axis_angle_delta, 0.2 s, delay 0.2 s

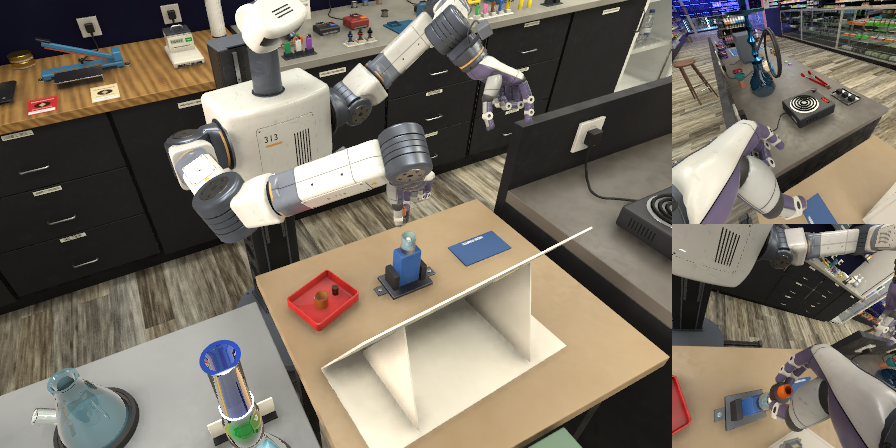R 524 32 194, 2 1 -100, -68 73 -1, 23, tips 16 28 124, 23 66 125, 6 66 125, -10 43 56, -22 42 51. L 505 330 289, 48 -15 -87, -31 -95 0, 48, tips 16 -4 124, 15 -89 125, 6 -43 74, -10 -40 66, -21 -39 60. Base. Camera 1040 -427 743, -66 40 -64, 55 84 -4

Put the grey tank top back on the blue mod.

right position: 0.7 1.9 -1.0; rotation: -0.29 0.40 0.87 2.8; gripper: 0.8; thumb: 0.0 0.9 -0.2; index: 0.0 -0.4 -0.1; middle: 0.0 -0.6 -0.2; ring: 0.0 0.0 0.0; little: 0.0 0.0 0.0
left position: 0.0 -0.1 0.0; rotation: -0.52 -0.46 -0.72 0.1; gripper: 4.8; thumb: 0.0 0.0 0.0; index: 0.0 0.0 0.0; middle: 0.0 0.0 0.0; ring: 0.0 0.0 -0.1; little: -0.1 0.0 -0.1
base: 0.0 0.0 0.0
